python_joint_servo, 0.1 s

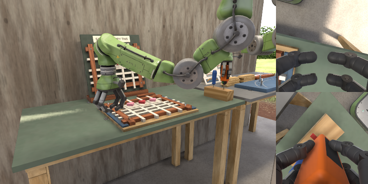R joints 26 -8 73 43 128 139 -34, 484 -395 1013, 0 1 -100, -71 71 0, 20, tips 19 -18 145, 18 18 145, -18 18 145, -18 -18 146. L joints 45 -4 39 80 116 153 -7, 371 484 966, 0 0 -100, -21 98 0, 14, tips 19 15 131, 18 -15 131, -18 -15 131, -18 15 130. Torso joints 821. Base. Camera -281 724 1210, 85 -48 -24, -50 -87 -3
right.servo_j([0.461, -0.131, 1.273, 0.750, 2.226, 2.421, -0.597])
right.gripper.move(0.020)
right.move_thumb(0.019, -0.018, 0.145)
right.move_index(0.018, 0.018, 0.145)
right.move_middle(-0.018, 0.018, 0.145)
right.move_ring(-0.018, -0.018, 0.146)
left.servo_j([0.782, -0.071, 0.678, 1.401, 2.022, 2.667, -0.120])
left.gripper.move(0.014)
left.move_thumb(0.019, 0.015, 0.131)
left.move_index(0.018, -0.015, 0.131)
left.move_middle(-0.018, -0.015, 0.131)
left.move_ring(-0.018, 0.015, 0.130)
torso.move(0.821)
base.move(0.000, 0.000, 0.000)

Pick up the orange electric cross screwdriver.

right.servo_j([0.459, -0.133, 1.357, 0.708, 2.168, 2.499, -0.654])
right.gripper.move(0.005)
right.move_thumb(0.019, 0.003, 0.136)
right.move_index(0.018, -0.013, 0.129)
right.move_middle(-0.018, -0.013, 0.129)
right.move_ring(-0.018, 0.014, 0.129)
left.servo_j([0.783, -0.071, 0.677, 1.401, 2.023, 2.667, -0.120])
left.move_middle(-0.018, -0.015, 0.130)
